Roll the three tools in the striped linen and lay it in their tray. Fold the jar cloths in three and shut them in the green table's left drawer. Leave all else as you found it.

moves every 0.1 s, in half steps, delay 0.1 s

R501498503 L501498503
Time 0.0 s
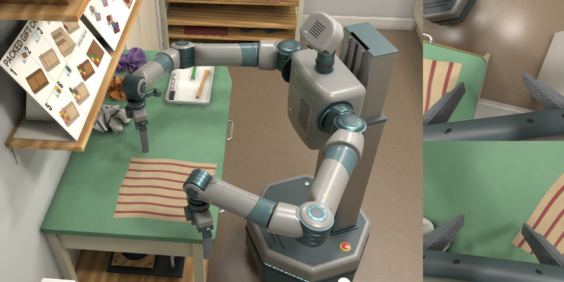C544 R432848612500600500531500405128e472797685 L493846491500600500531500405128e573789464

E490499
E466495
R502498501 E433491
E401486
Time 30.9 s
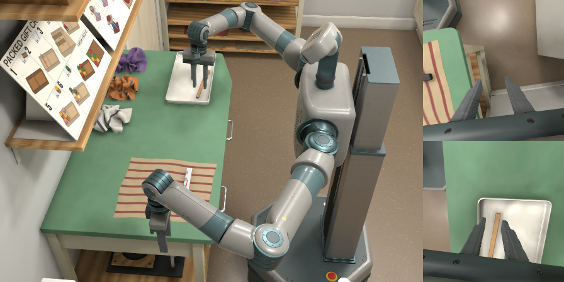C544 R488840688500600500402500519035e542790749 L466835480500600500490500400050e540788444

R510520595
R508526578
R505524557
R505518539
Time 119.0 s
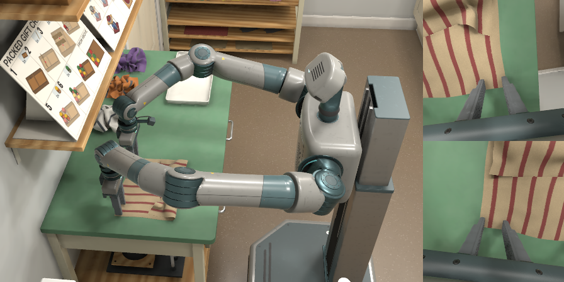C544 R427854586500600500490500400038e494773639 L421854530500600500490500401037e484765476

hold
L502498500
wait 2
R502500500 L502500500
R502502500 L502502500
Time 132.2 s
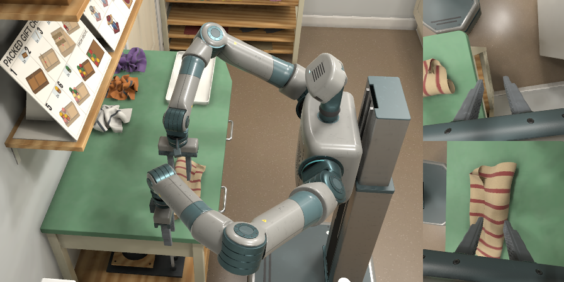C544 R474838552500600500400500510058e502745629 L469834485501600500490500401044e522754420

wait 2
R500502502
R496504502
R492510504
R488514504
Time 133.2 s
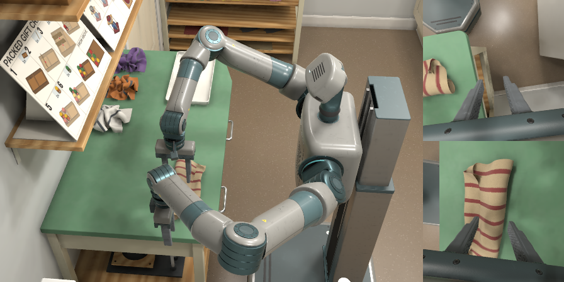C544 R471842553500600500400500510064e500749628 L469834485501600500490500401044e522754420

R500534502
R502534500
R504532502e492516494
R504528502e494512494
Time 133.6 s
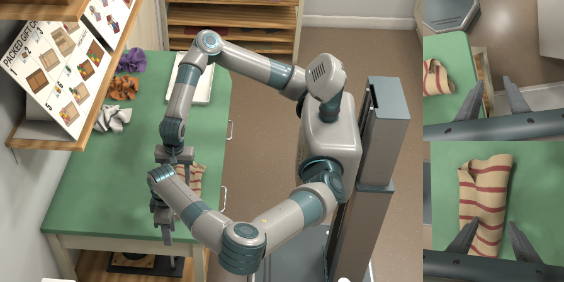C544 R470849553500600500400500510064e499753628 L469834485501600500490500401044e522754420

R504520500
R504514500
hold
hold
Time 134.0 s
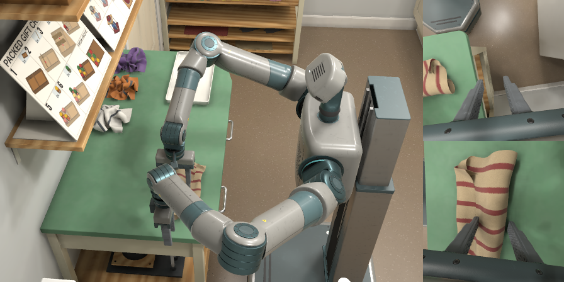C544 R470854552500600500400500510064e498754627 L469834485501600500490500401044e522754420

hold
R502498502500500500496
hold
R502498502498500500496
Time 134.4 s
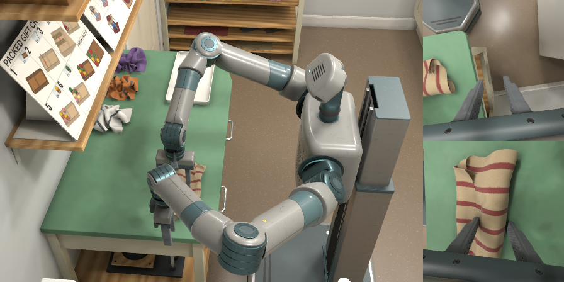C544 R471854553500600500400500510060e498754627 L469834485501600500490500401044e522754420

hold
R502500502500500500496
hold
R502498500500500500496
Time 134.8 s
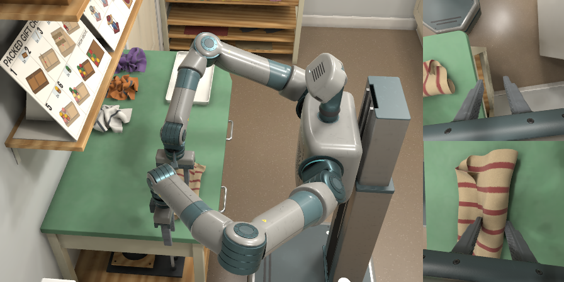C544 R471854553500600499400500510052e498754627 L469834485501600500490500401044e522754420

hold
R502498502500500502496
hold
R502498502500500500496
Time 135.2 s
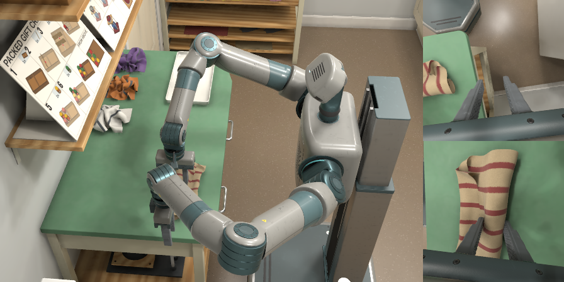C544 R471854553500600500400500510044e498754627 L469834485501600500490500401044e522754420

hold
R502498502500500500496
hold
R502498502500500500496
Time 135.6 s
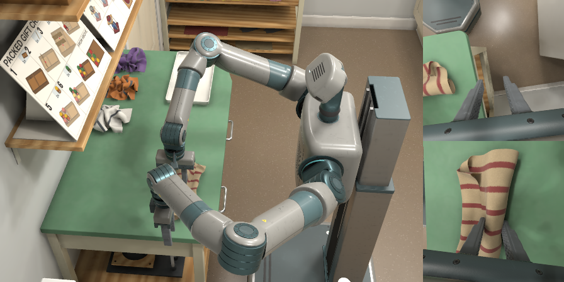C544 R471854553500600500400500510037e498754627 L469834485501600500490500401044e522754420

hold
R502500502500500500496
hold
hold
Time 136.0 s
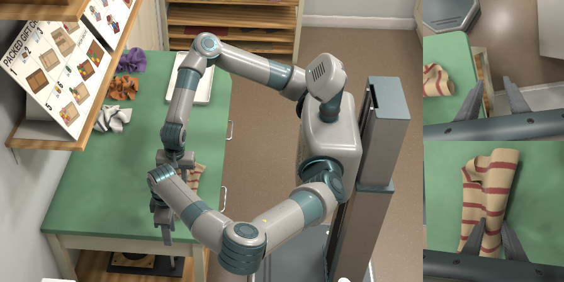C544 R471854553500600500400500510034e498754627 L469834485501600500490500401044e522754420

hold
R504498500498500500506
R504494500
R502488502
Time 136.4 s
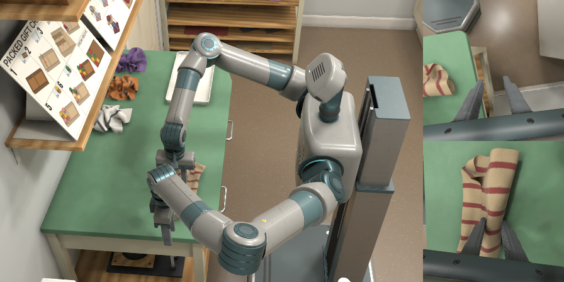C544 R471854553500600500400500510034e498754627 L469834485501600500490500401044e522754420

R502480502
R502470502
R502462502
R502452502
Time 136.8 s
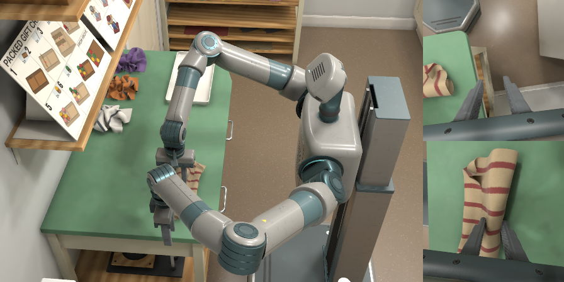C544 R471851553500600499400500510034e498753628 L469834485501600500490500401044e522754420

R502444502
R502442502
R502442502
R502442502
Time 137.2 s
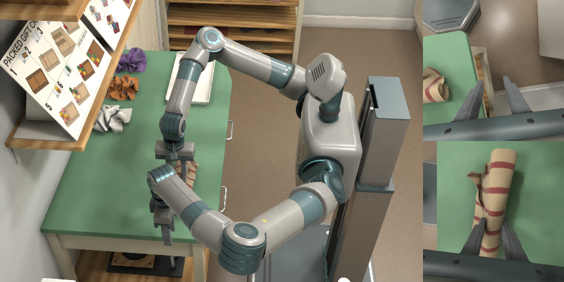C544 R471842553500600499400500510034e500749629 L469834485501600500490500401044e522754420

R502446502
R502450502e512476496
R502460502
R502470502
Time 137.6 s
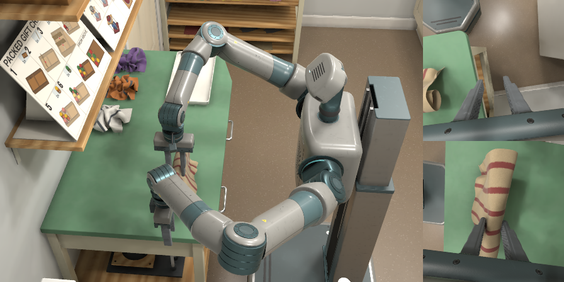C544 R471833553500600499400500510034e503744630 L469834485501600500490500401044e522754420

R502480502
R502488502
hold
hold
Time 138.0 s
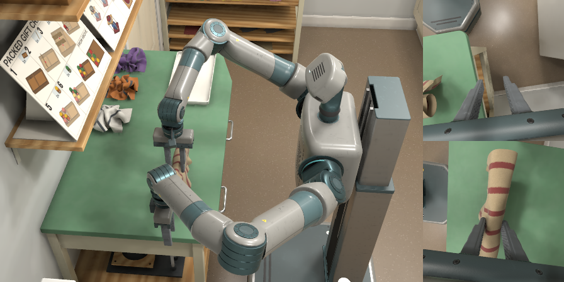C544 R471829553500600499400500510034e504742630 L469834485501600500490500401044e522754420

hold
hold
hold
hold
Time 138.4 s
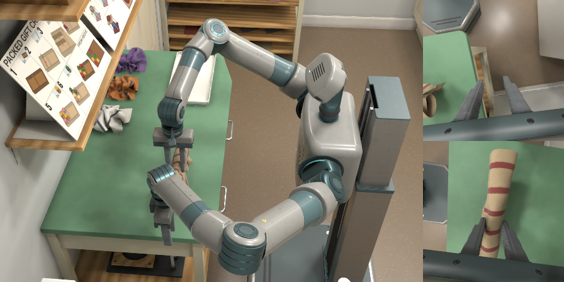C544 R471829553500600499400500510034e504742629 L469834485501600500490500401044e522754420

hold
R500490510
R496484522
R492474536
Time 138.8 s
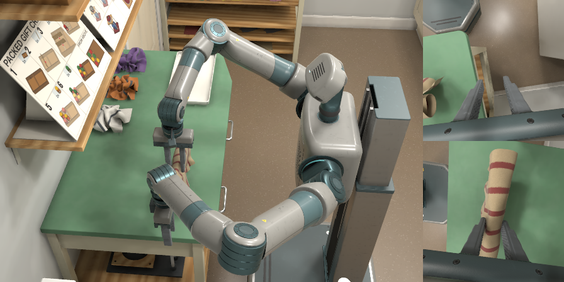C544 R470829553500600499400500510034e504742630 L469834485501600500490500401044e522754420

R489470548
R489472566
R491478582502500500500
R493486594
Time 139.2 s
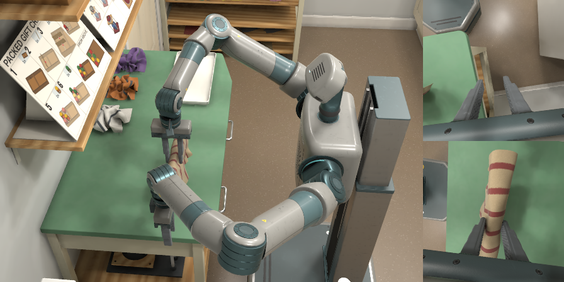C544 R468824561500600499400500510034e506741637 L469834485501600500490500401044e522754420

R495490598e523500572
R499496598
R499496596
R501498596
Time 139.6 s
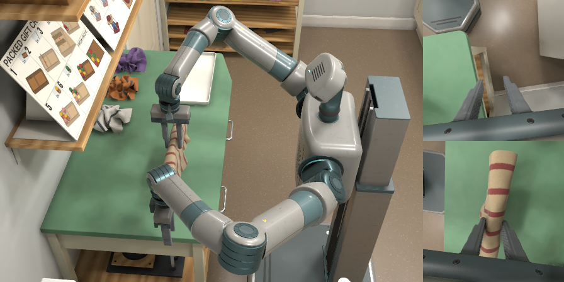C544 R467823578500600500400500510034e510741650 L469834485501600500490500401044e522754420

R499498596 L502498500
R501498596e531512570
R501498596e533512566
R499496598e535514564
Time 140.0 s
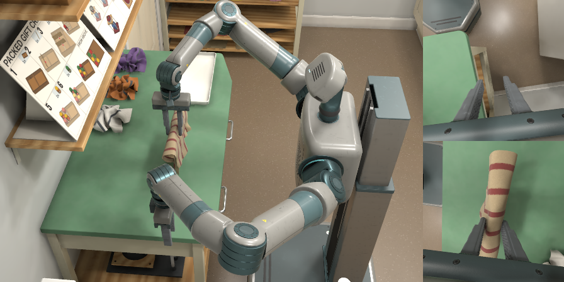C544 R467823595500600500400500510034e516743664 L469834485501600500490500401044e522754420

R499498598e535516562
R499498596
R501498596
R501498596
